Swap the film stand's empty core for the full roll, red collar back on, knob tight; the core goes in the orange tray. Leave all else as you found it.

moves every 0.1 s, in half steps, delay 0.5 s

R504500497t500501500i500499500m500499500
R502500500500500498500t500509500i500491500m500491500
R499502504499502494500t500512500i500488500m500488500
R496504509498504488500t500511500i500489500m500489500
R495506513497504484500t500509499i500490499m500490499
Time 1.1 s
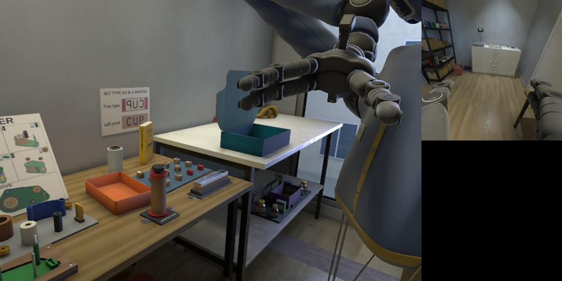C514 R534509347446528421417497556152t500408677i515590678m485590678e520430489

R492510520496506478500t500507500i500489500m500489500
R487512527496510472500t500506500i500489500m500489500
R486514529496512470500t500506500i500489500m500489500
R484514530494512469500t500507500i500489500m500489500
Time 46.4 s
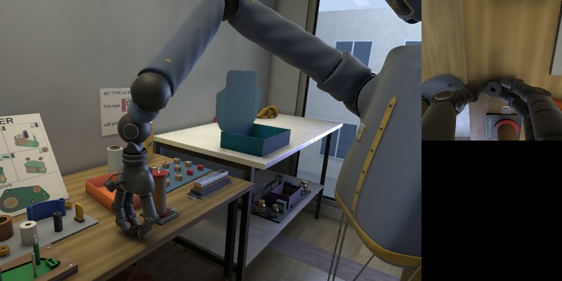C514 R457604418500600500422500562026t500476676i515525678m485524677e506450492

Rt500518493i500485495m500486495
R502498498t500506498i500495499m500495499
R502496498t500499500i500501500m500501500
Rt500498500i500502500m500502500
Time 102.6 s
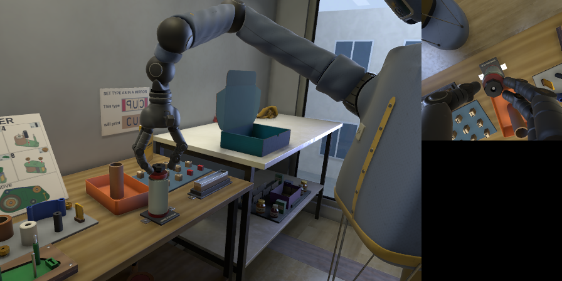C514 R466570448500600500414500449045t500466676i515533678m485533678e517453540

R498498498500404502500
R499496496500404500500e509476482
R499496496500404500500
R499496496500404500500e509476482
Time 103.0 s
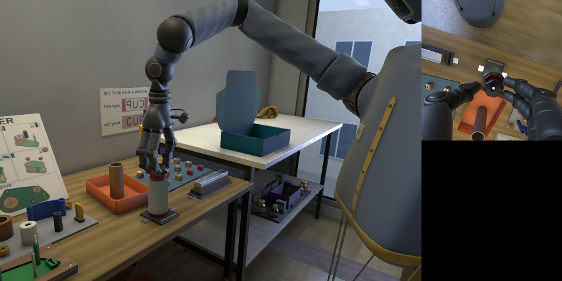C514 R466570448500600500471500404045t500466676i515533678m485533678e519447537

R499498496500404500500
R499496496500404500500e510476480
R501498496500404500500
R503498495500404500500e510476478
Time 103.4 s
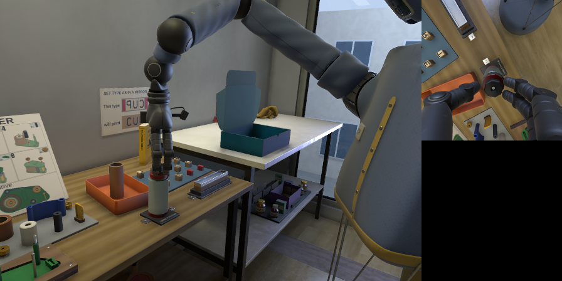C514 R465570448500600500543500410045t500466676i515533678m485533678e521441533

R503496495498404500500
R501496496498404502500e511474475
R501498496500404502500
R503498495500402500500
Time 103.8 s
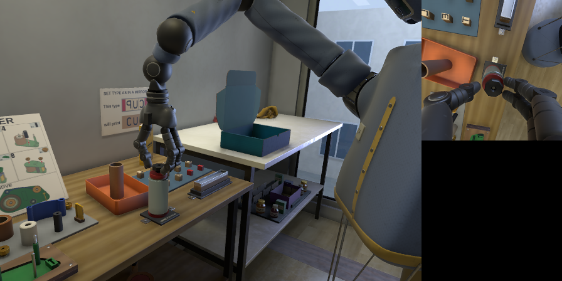C514 R465570447500600500593500463045t500466676i515533678m485533678e524435529

R504496497500400500500e514476471
R504496497500400500500
R505496497500400500500e514474469
R505498497500398500500
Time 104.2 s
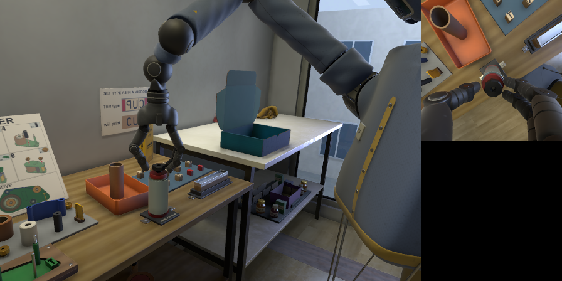C514 R465570447500600500593500536045t500466676i515533678m485533678e527429523

R504496499498398500500e516476468
R506498499498400500500
R504496499500400500500
R504498499500400500500
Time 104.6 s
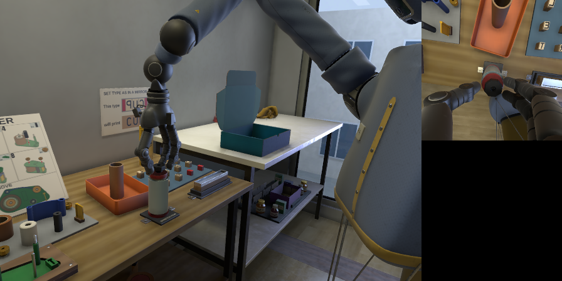C514 R465570446500600500543500591045t500466676i515533678m485533678e530423516

R502496500500412500500t500504500i500496500m500495500
R504496499500430500500e494506509
R502498500500456500500i500496500e483522536
R500500502500482500500t500504500i500496500m500495500e482524532
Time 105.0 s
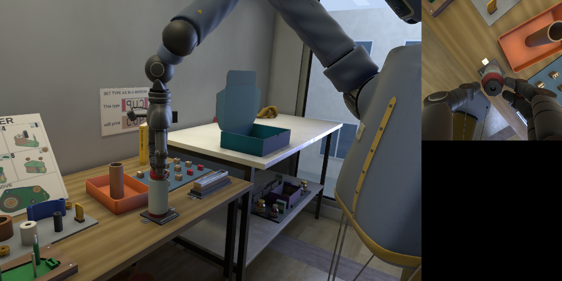C514 R466570446500600500466500594045t500466676i515533678m485533678e534416509

R502498498500498500500t500504500i500496500m500495500e486520523
Ri500496500e487518519
R501498496500514500500t500504500i500501500m500495500
R502498498500534500500t500504501i500501500m500500499
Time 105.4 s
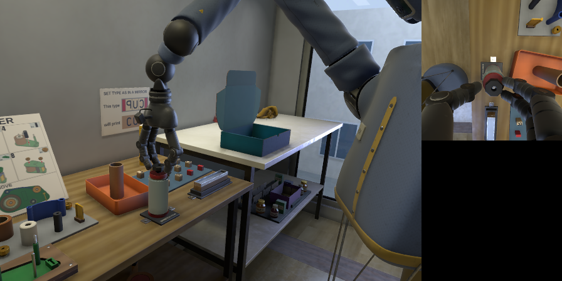C514 R467569446500600500418500558038t500469676i515530678m485529678e536414505

R501498496500560500500
R501498496500584500500t500509497i500490498m500491497
R499500496502596500500t500520491i500480494m500480494
R498500498502600500500t500529485i500473490m500472490e478530525
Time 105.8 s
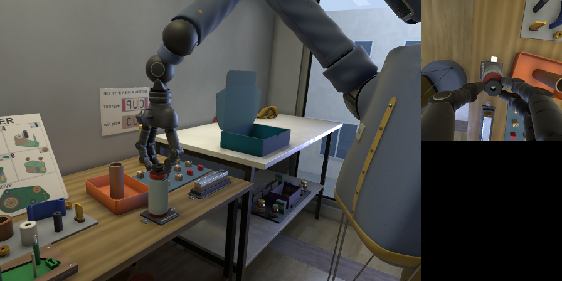C514 R466570447500600500417500556032t500473676i515528678m485526678e534418511

R499498496500600500500m500475491
R499498496500600500500t500530486i500475491m500475491
R498498498500600500500e480532524
R498498498502598500500
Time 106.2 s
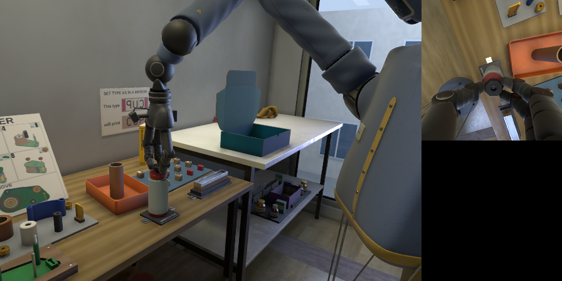C514 R466569446500600499456500590028t500476677i515527678m485525678e531422517

R498498498502598500500
R498498500500596502500e485534526
R500498500500596502500
R500498500500596500500e486530521
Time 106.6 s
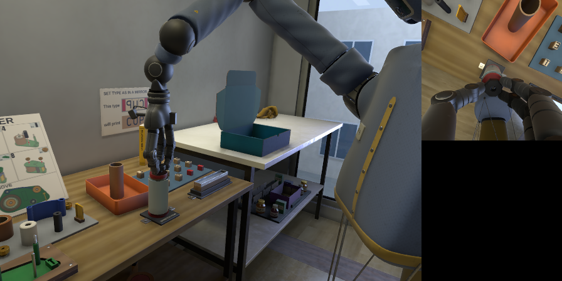C514 R466570446500600500531500595025t500476676i515525677m485523677e527429523

R500498500500596500500
R500498502500596500500
R502498502500594500500e487530519
R502498502502596500500
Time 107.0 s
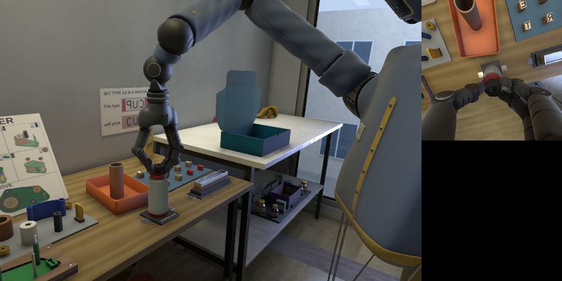C514 R465570447500600500587500549025t500477676i515525677m485523677e524435528

R502498500502596502500e489528515
R504498501502596502500
R504498501500596500500e489528515
R504500499500596500500
